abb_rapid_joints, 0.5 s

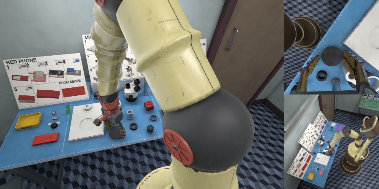R joints -30 17 22 118 0 22 74, 415 222 27, 0 0 -100, 70 72 0, 88. Torso joints 181. Base. Camera -13 137 695, 72 -9 -69, -11 -99 1
MoveAbsJ [-29.9,17.3,22.3,117.8,-0.3,22.2,74.3], vmax, fine, tool0;
g_MoveTo 88.4;
Set_torso [181.0];
Set_base [0.0,0.0,0.0];

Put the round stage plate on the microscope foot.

g_MoveTo 70.0;
Set_base [0.3,-0.2,0.0];
